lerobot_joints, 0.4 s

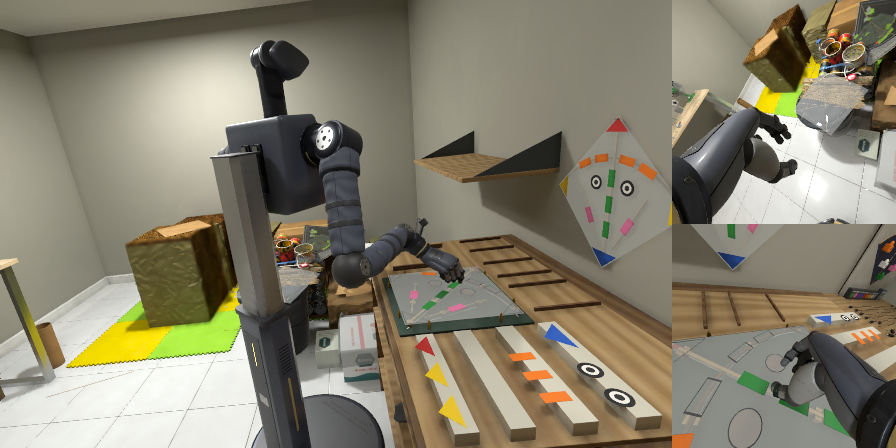R joints -24 19 -2 117 -31 -81 109, 353 -403 919, 36 -10 -93, 2 -99 12, 16, tips 15 25 124, 15 69 125, 7 44 74, -10 40 66, -21 39 59. L joints 69 77 -83 122 53 -108 134, 400 439 1110, 0 0 -100, 0 -100 0, 33, tips 15 -23 125, 24 -71 126, 6 -71 125, -10 -40 66, -21 -39 59. Torso joints 887. Base. Camera -591 -859 1427, 67 69 -27, 69 -72 -11
{"right_j1.pos": -24.3, "right_j2.pos": 18.5, "right_j3.pos": -2.1, "right_j4.pos": 117.4, "right_j5.pos": -31.1, "right_j6.pos": -80.6, "right_j7.pos": 108.5, "right_grip.pos": 17, "right_thumb_x.pos": 15.2, "right_thumb_y.pos": 25.4, "right_thumb_z.pos": 124.1, "right_index_x.pos": 15.2, "right_index_y.pos": 68.9, "right_index_z.pos": 125.0, "right_middle_x.pos": 6.6, "right_middle_y.pos": 43.6, "right_middle_z.pos": 74.2, "right_ring_x.pos": -9.6, "right_ring_y.pos": 39.9, "right_ring_z.pos": 66.0, "right_little_x.pos": -21.2, "right_little_y.pos": 39.5, "right_little_z.pos": 59.2, "left_j1.pos": 69.2, "left_j2.pos": 76.9, "left_j3.pos": -83.3, "left_j4.pos": 122.4, "left_j5.pos": 52.7, "left_j6.pos": -107.8, "left_j7.pos": 134.2, "left_grip.pos": 34, "left_thumb_x.pos": 14.5, "left_thumb_y.pos": -23.0, "left_thumb_z.pos": 124.6, "left_index_x.pos": 23.8, "left_index_y.pos": -70.5, "left_index_z.pos": 125.7, "left_middle_x.pos": 6.5, "left_middle_y.pos": -70.6, "left_middle_z.pos": 125.3, "left_ring_x.pos": -9.7, "left_ring_y.pos": -40.1, "left_ring_z.pos": 66.4, "left_little_x.pos": -21.0, "left_little_y.pos": -39.4, "left_little_z.pos": 59.2, "t1.pos": 887.0, "forward.pos": 0.0, "left.pos": 0.0, "turn_left.pos": 0.0}

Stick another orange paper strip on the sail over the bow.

{"right_j1.pos": -26.9, "right_j2.pos": 14.1, "right_j3.pos": 11.2, "right_j4.pos": 116.9, "right_j5.pos": -29.6, "right_j6.pos": -88.7, "right_j7.pos": 117.0, "right_grip.pos": 17, "right_thumb_x.pos": 15.4, "right_thumb_y.pos": 25.5, "right_thumb_z.pos": 124.1, "right_index_x.pos": 15.0, "right_index_y.pos": 68.5, "right_index_z.pos": 125.0, "right_middle_x.pos": 6.6, "right_middle_y.pos": 43.7, "right_middle_z.pos": 74.4, "right_ring_x.pos": -9.6, "right_ring_y.pos": 39.9, "right_ring_z.pos": 65.4, "right_little_x.pos": -21.0, "right_little_y.pos": 39.5, "right_little_z.pos": 59.2, "left_j1.pos": 69.2, "left_j2.pos": 76.8, "left_j3.pos": -83.3, "left_j4.pos": 122.3, "left_j5.pos": 52.6, "left_j6.pos": -107.8, "left_j7.pos": 134.2, "left_grip.pos": 34, "left_thumb_x.pos": 14.7, "left_thumb_y.pos": -23.1, "left_thumb_z.pos": 124.6, "left_index_x.pos": 23.9, "left_index_y.pos": -70.5, "left_index_z.pos": 125.7, "left_middle_x.pos": 6.5, "left_middle_y.pos": -70.2, "left_middle_z.pos": 125.4, "left_ring_x.pos": -9.8, "left_ring_y.pos": -40.0, "left_ring_z.pos": 66.1, "left_little_x.pos": -20.8, "left_little_y.pos": -39.3, "left_little_z.pos": 59.2, "t1.pos": 887.0, "forward.pos": 0.0, "left.pos": 0.0, "turn_left.pos": 0.0}
